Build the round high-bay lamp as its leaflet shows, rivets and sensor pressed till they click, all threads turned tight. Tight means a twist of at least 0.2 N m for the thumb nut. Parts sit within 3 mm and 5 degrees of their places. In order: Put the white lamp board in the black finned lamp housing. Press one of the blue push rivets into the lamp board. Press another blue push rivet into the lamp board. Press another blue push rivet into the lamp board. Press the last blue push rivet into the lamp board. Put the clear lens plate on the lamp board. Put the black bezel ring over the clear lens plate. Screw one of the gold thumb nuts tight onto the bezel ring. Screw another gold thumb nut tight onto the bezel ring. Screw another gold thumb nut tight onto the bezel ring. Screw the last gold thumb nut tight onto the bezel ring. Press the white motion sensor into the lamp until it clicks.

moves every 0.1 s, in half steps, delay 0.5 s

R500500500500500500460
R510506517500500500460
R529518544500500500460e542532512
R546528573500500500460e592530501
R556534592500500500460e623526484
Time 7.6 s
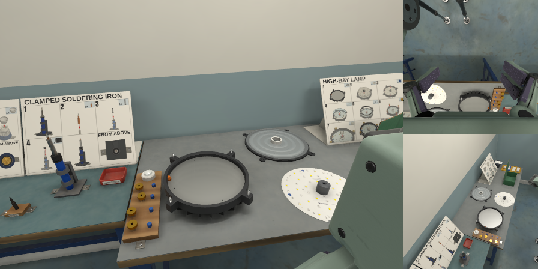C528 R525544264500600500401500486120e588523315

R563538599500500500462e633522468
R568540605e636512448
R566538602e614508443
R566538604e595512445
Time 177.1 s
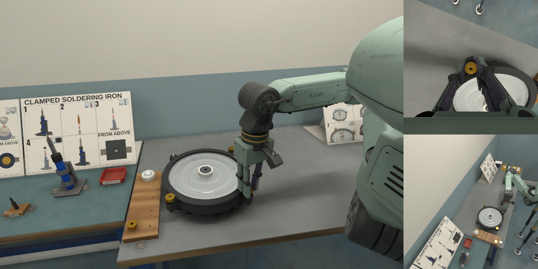C528 R530595358500600500406500467023e618538380

R503498503500620498500e500496498
R503498503500622498500e501492496
R503498503500618498500e500498500
R503498503500618498500e499506504
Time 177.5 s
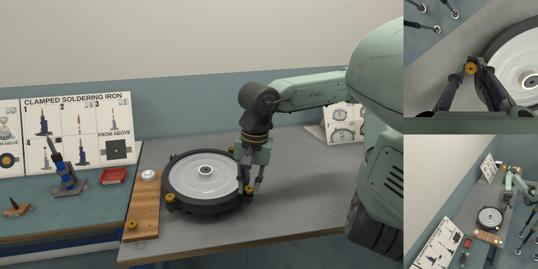C528 R529595358500600500414500552023e618537379

R504498501500618498500e500500500
R504498501500618498500e501494496
R504498501500618498500e500498500
R504498501500620498500e500498500
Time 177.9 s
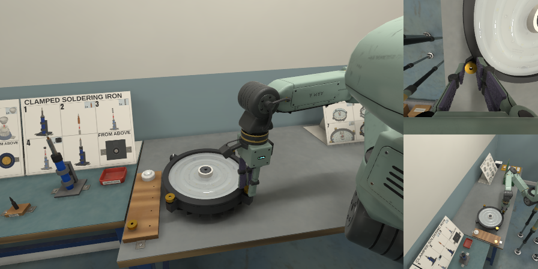C528 R529595358499600499487500599023e618537379

R504498501500618498500e501488494
R504498501500620498500e502496499
R504498501499622498500e499506504
R504498501499620498500e500494498
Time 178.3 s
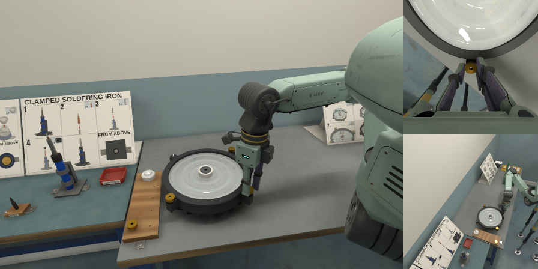C528 R529595358499600500559501580023e618537379

R504498501500612498500e503492497
R504498499500570498500
R504498501500524498500e500500500
hold
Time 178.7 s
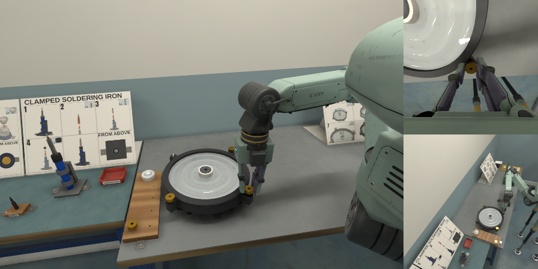C528 R529595359499600500600501504023e618536379

hold
R500500500500500500500
hold
hold
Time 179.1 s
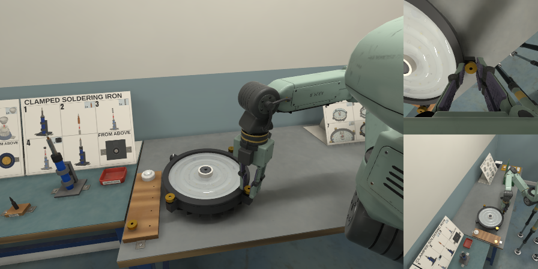C528 R529595359499600500576500435023e618536378

hold
R502500500500500500510
R502500500500500500508
R500500500
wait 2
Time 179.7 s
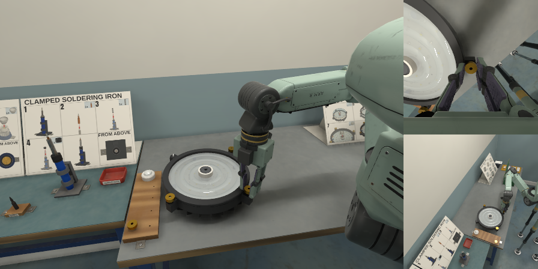C528 R529595359499600500575500434023e618536379

R500500500500488500500
R499500498500470498500
R499502498500440498500
R500502500500410500500e487556528
R500500500500396500500
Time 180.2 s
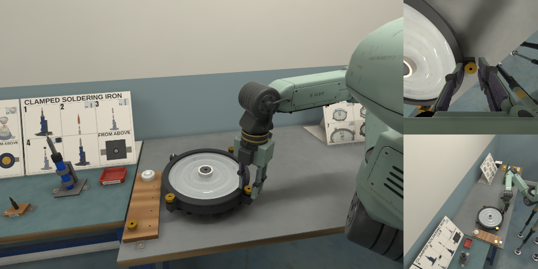C528 R530595359499600500575500434032e618536379

R500500500500392500500e487548522
R500500500500392500500e494522509
R500500500500390500500e500500500
R500500500500392500500e500504502
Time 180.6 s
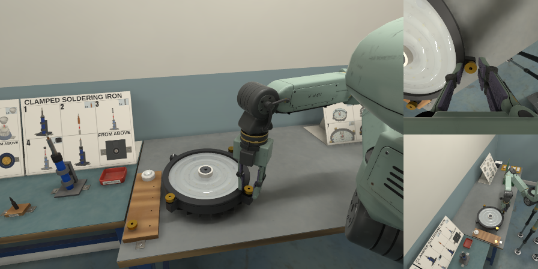C528 R529595358500600500589500455032e617539381

R500500500500392500500e498504501
R500500500500390500500e498502501
R500500500500394500500e498502501
R500500500500392500500e500496498
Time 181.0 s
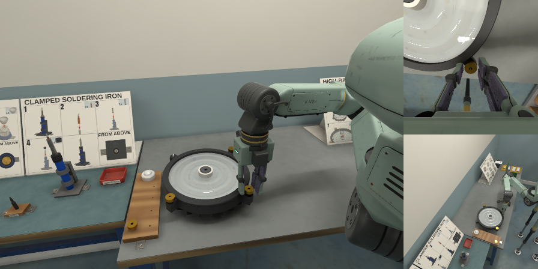C528 R529595358500600500595500532032e615550385

R500500500500392500500e503492497
R500500500500390500500e502496499
R500500500500392500500e502496499
R500500500500392500500e498504501
